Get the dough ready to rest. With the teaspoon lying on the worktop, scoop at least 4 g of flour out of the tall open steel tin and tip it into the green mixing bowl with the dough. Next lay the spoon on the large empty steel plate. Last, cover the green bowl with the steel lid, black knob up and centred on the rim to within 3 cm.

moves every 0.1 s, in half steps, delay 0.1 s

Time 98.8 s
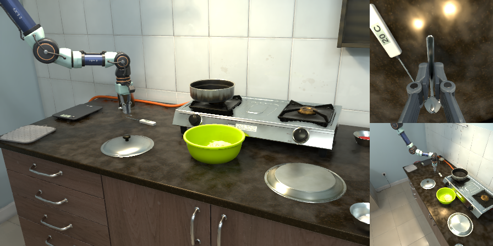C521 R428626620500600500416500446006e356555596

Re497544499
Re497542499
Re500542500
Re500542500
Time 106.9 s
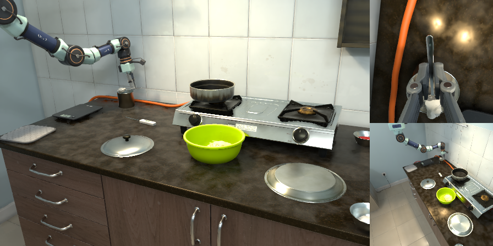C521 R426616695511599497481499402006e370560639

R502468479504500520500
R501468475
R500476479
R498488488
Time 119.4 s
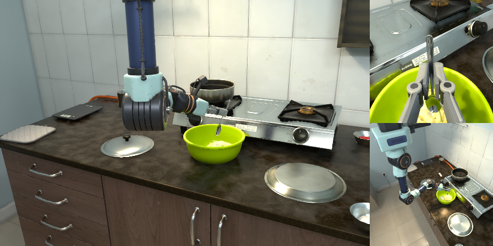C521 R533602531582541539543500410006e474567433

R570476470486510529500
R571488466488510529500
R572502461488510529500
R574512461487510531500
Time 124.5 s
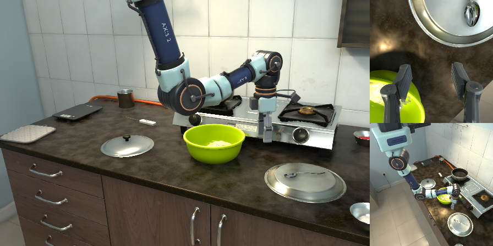C521 R555611501503600500504499400056e491565457

R405500550
R400500550501500502500
R398500550
R401502552502502499500
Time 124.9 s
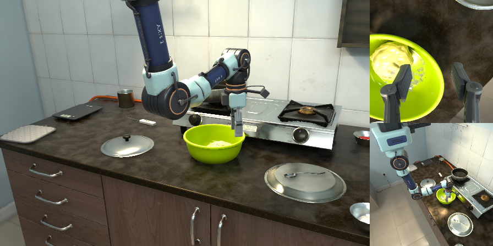C521 R534611512503600499503499400056e483567455

R401502552
R400502550
R401500552
R401500552
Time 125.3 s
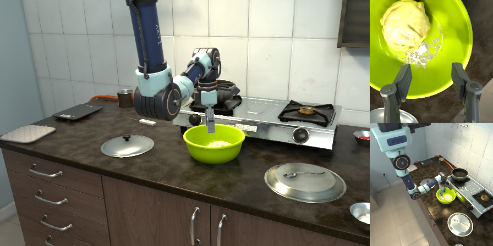C521 R513611523504600499503499400056e480567455

R399500554500500500500
R399500552
R399502552
R399504552503500501500
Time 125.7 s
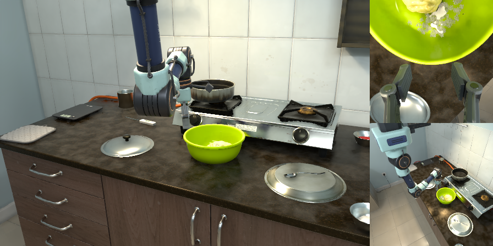C521 R492611534506600499503499400056e477566461

R403506551
R400512550
R403518551500500500500
R406524548
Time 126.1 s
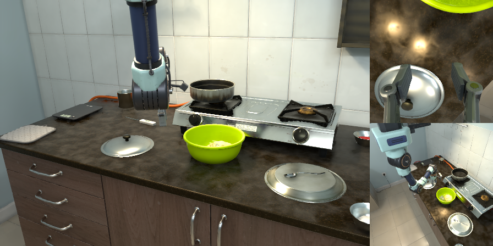C521 R471613545506600499502499400056e473563471

R404526548
R408530547
R415532543503500501500
R430536536
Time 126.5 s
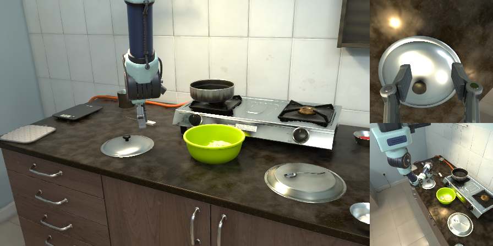C521 R451619555507600499503499400056e465558483

R446536527
R467528516
R481518508
hold
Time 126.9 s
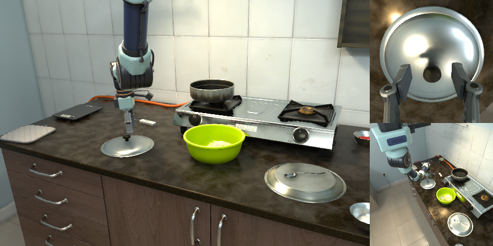C521 R441626560507600499502499400056e461554489

R498502501500500500500
hold
hold
R491504499501500504492
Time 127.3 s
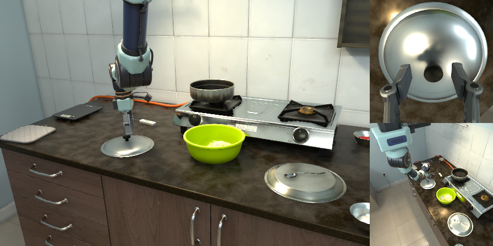C521 R441627560507600500503499400056e461554489

R482512497500500508500
R480522496501500510500
R482528497501500510500
R491528497
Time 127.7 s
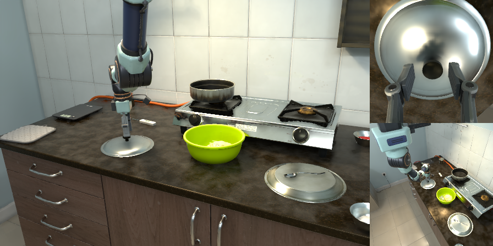C521 R437630560502600500503500400048e461554489

R498520501
hold
R500502500
R499500498500500500460
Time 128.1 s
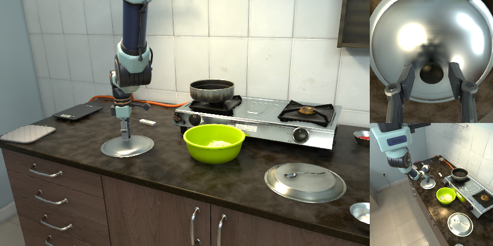C521 R437633560500600500503500400048e460554490

R499500498500500500460
R500500500500500500460
R501500502500500500463
hold
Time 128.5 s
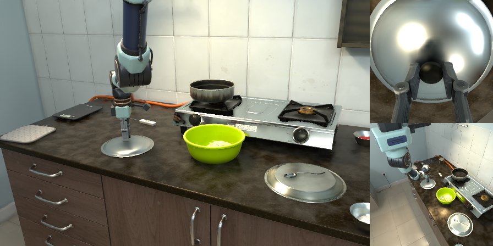C521 R437633559500600500503500400031e460554490

R500500500
hold
hold
R500492500
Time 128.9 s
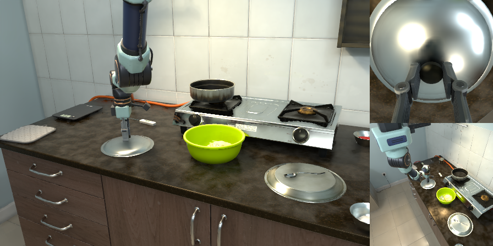C521 R437633560500600500503500400030e460554490

R500482500
R505466496
R516450491
R534440481
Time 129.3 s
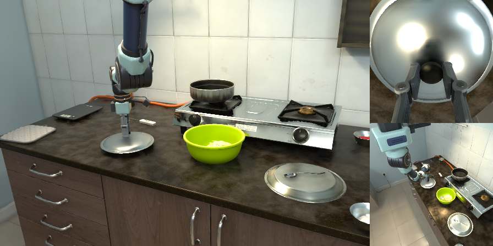C521 R438626558500600500502500400030e462556486

R546434473
R558434465
R568436462
R576448460
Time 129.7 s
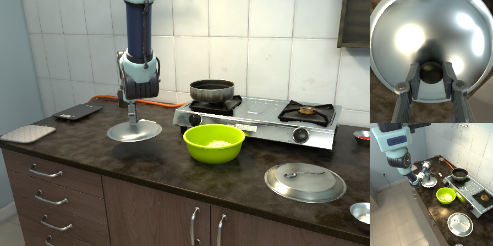C521 R450612552499600501503501400030e468561477

R584458459
R590476460
R597488462
R601494460
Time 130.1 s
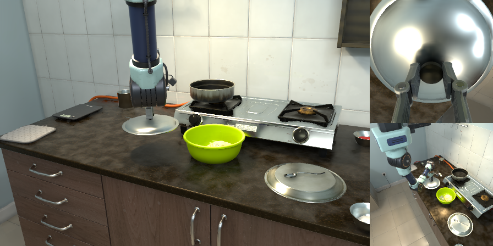C521 R469606543499600501503501400030e474564468

R600496463
R599498467
R594500473
R592502480
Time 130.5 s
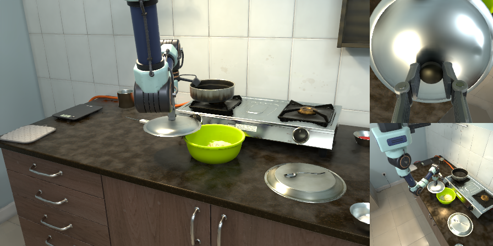C521 R490605536499600500503500400030e479566462

R590504485
R590504487
R590504487
R584506489
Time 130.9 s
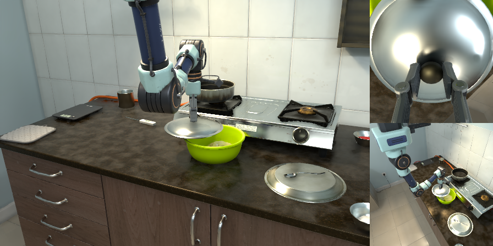C521 R508606532499600500503500400030e483565463

R579508490
R558512492
R536516495
R518520499
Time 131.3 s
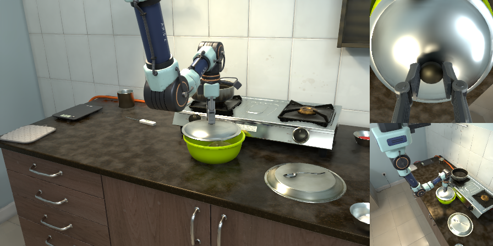C521 R521609531499600500503500400030e486565464

R508520500
R502514499
R500508500
R500504500
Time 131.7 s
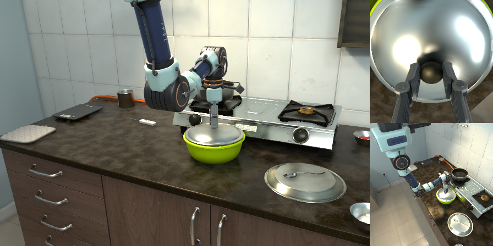C521 R522612531500600500503500400030e486565464

hold
hold
R500500500500500500522
hold
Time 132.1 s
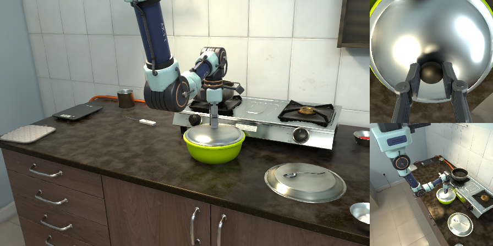C521 R522612531500600500503500400033e486565464

hold
hold
R500498500500500500514
R500490500
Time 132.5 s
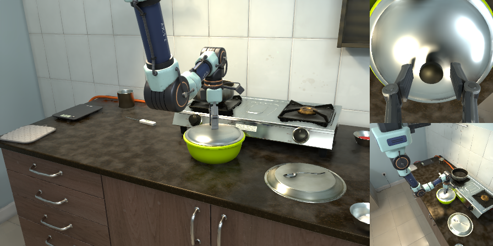C521 R522612531500600500503500400058e486565464

R499476498
R495458491504500499500
R488444481507500496500
R477438459514500491500
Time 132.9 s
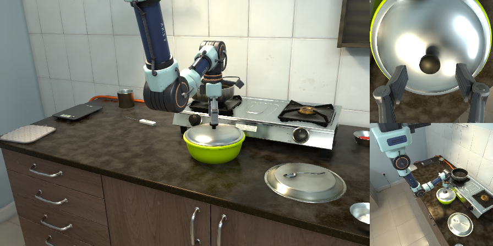C521 R521603529502600503503503400067e485565462

R470438442520500490500
R465444433522500489500
R467448439522500489500
R474460449516500491500
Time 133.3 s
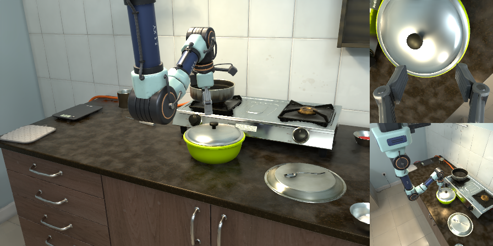C521 R514590516510598520504519402067e475567444

R484476467511500495500
R493490485
hold
R501500502
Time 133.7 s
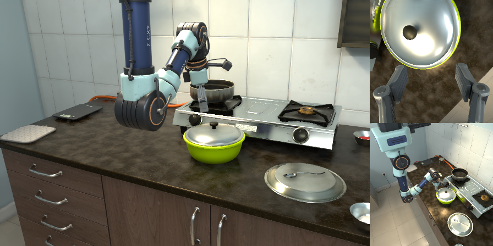C521 R512587511513596525504524403067e472567438

hold
hold
hold
hold
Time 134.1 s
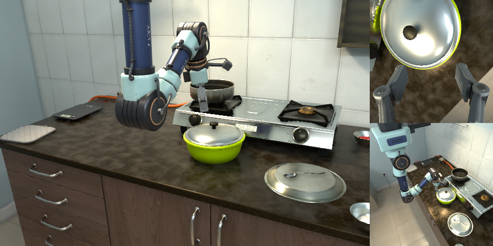C521 R512587512513596524504524403067e472567438

hold
hold
hold
hold
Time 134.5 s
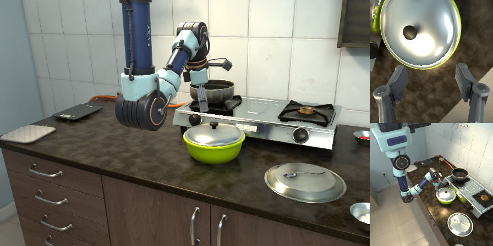C521 R512587512513596524504524403067e472567438

hold
hold
hold
hold
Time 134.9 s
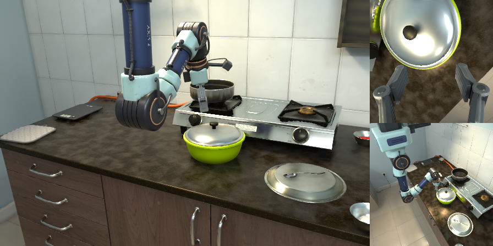C521 R512587512513596524504524403067e472567438

done
